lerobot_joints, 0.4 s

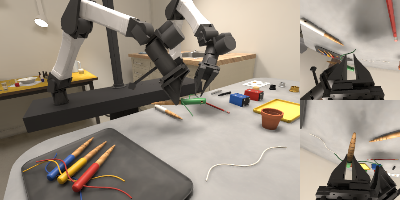R joints 44 37 76 32 89 -16, 451 61 108, 40 41 -82, -83 53 -14, 15. L joints -1 4 128 23 53 -25, 381 220 88, 35 -59 -73, 59 74 -32, 20. Camera 899 -231 312, -86 38 -34, 43 90 -6
{"right_j1.pos": 43.8, "right_j2.pos": 36.6, "right_j3.pos": 76.2, "right_j4.pos": 32.2, "right_j5.pos": 89.0, "right_j6.pos": -15.9, "right_grip.pos": 20, "left_j1.pos": -1.2, "left_j2.pos": 4.2, "left_j3.pos": 127.6, "left_j4.pos": 23.2, "left_j5.pos": 53.2, "left_j6.pos": -24.6, "left_grip.pos": 27}

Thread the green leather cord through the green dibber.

{"right_j1.pos": 38.2, "right_j2.pos": 38.0, "right_j3.pos": 77.1, "right_j4.pos": 31.9, "right_j5.pos": 84.9, "right_j6.pos": -15.9, "right_grip.pos": 13, "left_j1.pos": -1.1, "left_j2.pos": 10.4, "left_j3.pos": 122.3, "left_j4.pos": 23.4, "left_j5.pos": 53.2, "left_j6.pos": -33.4, "left_grip.pos": 27}
